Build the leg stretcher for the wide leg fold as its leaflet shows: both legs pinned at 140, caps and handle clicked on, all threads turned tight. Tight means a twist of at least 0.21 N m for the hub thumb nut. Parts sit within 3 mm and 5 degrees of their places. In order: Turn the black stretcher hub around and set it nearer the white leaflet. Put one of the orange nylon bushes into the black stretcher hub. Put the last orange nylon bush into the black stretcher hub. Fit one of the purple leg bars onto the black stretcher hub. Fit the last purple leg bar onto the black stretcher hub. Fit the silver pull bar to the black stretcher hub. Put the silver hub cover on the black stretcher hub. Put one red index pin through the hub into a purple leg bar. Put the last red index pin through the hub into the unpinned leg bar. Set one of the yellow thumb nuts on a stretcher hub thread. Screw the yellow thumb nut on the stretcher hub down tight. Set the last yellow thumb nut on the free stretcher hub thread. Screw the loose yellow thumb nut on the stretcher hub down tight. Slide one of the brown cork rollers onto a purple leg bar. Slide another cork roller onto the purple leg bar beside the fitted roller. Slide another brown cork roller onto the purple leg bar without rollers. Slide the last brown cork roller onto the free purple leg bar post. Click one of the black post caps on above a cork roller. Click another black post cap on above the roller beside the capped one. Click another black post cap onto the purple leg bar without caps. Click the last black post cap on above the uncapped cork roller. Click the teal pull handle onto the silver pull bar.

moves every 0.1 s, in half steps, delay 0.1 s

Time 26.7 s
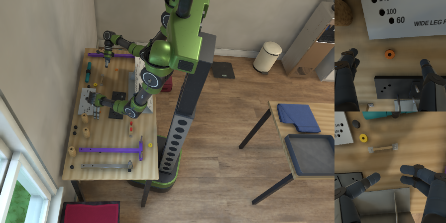C555 R443876609490600500499500600037t500473630i512526631m488526631e520808580 L438905523500600500511500599126t500575646i512426647m488426646e503811466

hold
L501478496t500496500i500505500m500505500
L500456494t500488500i500512500m500513500
L498424484i500512500m500512500
L496402472t500490500i500511500m500511500
L491388446t500490500i500511500m500511500
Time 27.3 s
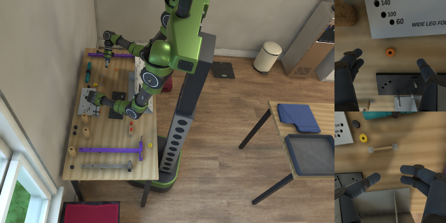C555 R443876609490600500499500600037t500473630i512526631m488526631e520808580 L437899522500600500511500599111t500565646i512436647m488438647e505812464

L485388419t500490500i500511500m500512500
L479402390t500490500i500511500m500512500
L473424368t500490499i500511498m500510498
L470450352t500491498i500504500m500505500
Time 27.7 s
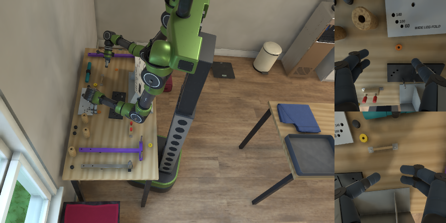C555 R443876609490600500499500600037t500473630i512526631m488526631e520808580 L435882512500600501511499599087t500554646i512449647m488451647e511813459

L468470345t500496500i500505499m500503499
L468484343t500499500m500502499
L469494342t500498499m500501499
L471502354
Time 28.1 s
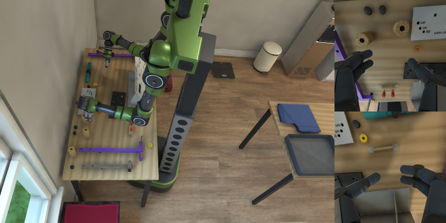C555 R443876609490600500499500600037t500473630i512526631m488526631e520808580 L430876489500600501511499599073t500546645i512456646m488457646e513814455

L476508372
L480514400
L485518425
L491520453
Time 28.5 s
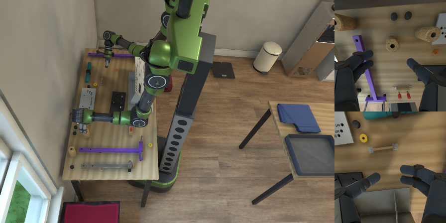C555 R443876609490600500499500600037t500473630i512526631m488526631e520808580 L426876468500600501511499599070t500544644i512457646m488457645e510813452

L497518474
L499512488
hold
hold
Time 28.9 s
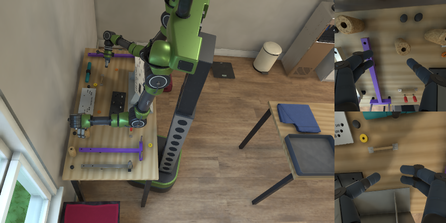C555 R443876609490600500499500600037t500473630i512526631m488526631e520808580 L424880462500600501511499599070t500544644i512457646m488457645e508813451

hold
hold
B500497500
B501488500
B503474500
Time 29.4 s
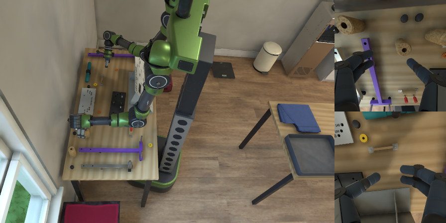C555 R443876609490600500499500600037t500473630i512526631m488526631e520808580 L424880462500600500511500599070t500544644i512457646m488457645e508813451

B504461500
B505451501
B506443501
B506439500
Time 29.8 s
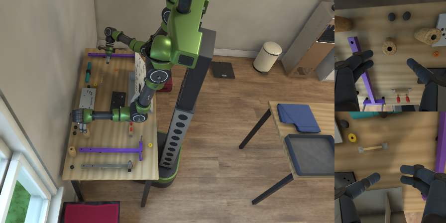C555 R444876622490600500498500600037t500473630i512526631m488526631e521808594 L426880475500600501511499599070t500544644i512457646m488457645e510813465

B506440500
B505445501
B505452501
L502500491 B504462500
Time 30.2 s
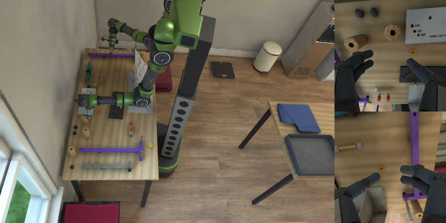C555 R447876648490600499498500600037t500473630i512526631m488526631e524808618 L429880501500600500511500599070t500544644i512457646m488457645e512813490

B503474500
B501487500
hold
hold
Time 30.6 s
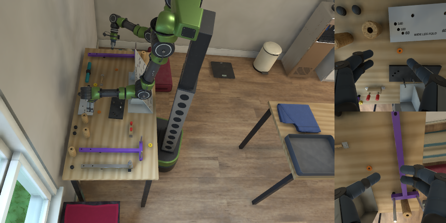C555 R448876660490600499498501600037t500473630i512526631m488526631e525808630 L430880513500600500510500599070t500544644i512457646m488457645e514813502

hold
hold
hold
hold
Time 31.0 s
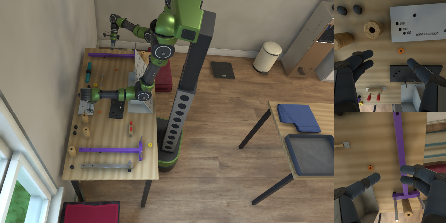C555 R448876658490600500498500600037t500473630i512526631m488526631e525808630 L430880511500600501510499599070t500544644i512457646m488457645e514813501

hold
hold
hold
R506508484499498498500 Lt500498498i500502497m500503497
